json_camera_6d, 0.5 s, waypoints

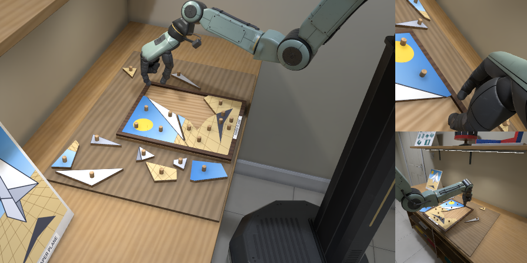R -140 -172 1448, -7 77 63, -97 9 -22, 15, tips 19 32 149, 20 80 150, 8 52 89, -13 49 80. Base. Camera 895, 8 -76 -64
{"arm": {"position": [-0.140, -0.172, 1.448], "rotation": [0.223, 0.630, -0.744, -0.972, 0.088, -0.217], "gripper": 0.015, "thumb": [0.019, 0.032, 0.149], "index": [0.020, 0.080, 0.150], "middle": [0.008, 0.052, 0.089], "ring": [-0.013, 0.049, 0.080]}, "base": [0.000, 0.000, 0.000]}

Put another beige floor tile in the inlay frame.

{"arm": {"position": [-0.219, -0.253, 1.536], "rotation": [-0.369, 0.576, -0.729, -0.926, -0.300, 0.231], "gripper": 0.015, "thumb": [0.019, 0.032, 0.149], "index": [0.020, 0.080, 0.150], "middle": [0.008, 0.052, 0.090], "ring": [-0.013, 0.049, 0.079]}, "base": [0.000, 0.000, 0.000]}
